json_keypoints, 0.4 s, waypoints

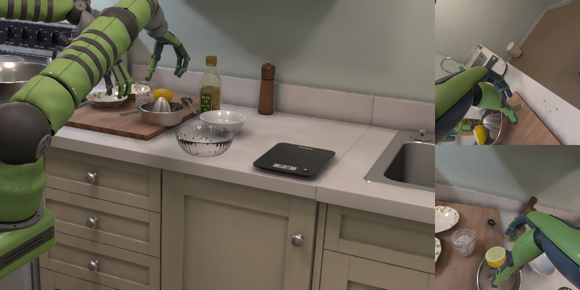R 905 -78 160, 8 16 -98, 90 -43 0, 95, tips 15 -15 145, 23 95 144, 6 95 144. L 731 -14 132, 23 -9 -97, 29 96 -2, 41, tips 15 -14 147, 23 -70 143, 6 -71 143. Camera -873 -1063 605, 87 39 -31, 42 -91 4
{"right": {"points": [895.2, -97.1, 278.3, 852.6, -54.0, 159.9, 956.4, -102.8, 160.4], "thumb": [15.0, -14.6, 145.1], "index": [22.9, 95.4, 144.1], "middle": [6.0, 94.9, 143.7]}, "left": {"points": [703.1, -3.6, 248.4, 739.4, 15.3, 131.5, 721.7, -43.3, 132.5], "thumb": [14.9, -14.1, 146.7], "index": [23.3, -70.2, 143.1], "middle": [5.8, -70.5, 143.1]}}

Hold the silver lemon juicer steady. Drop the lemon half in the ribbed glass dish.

{"right": {"points": [896.4, -96.1, 278.3, 853.0, -53.8, 160.0, 957.1, -101.5, 160.1], "thumb": [15.2, -13.7, 145.5], "index": [22.9, 95.7, 143.3], "middle": [6.0, 94.2, 143.7]}, "left": {"points": [709.2, -20.1, 228.0, 749.9, -3.2, 111.8, 724.3, -62.9, 112.3], "thumb": [14.4, -10.5, 145.7], "index": [22.6, -71.3, 143.6], "middle": [5.8, -71.3, 143.4]}}
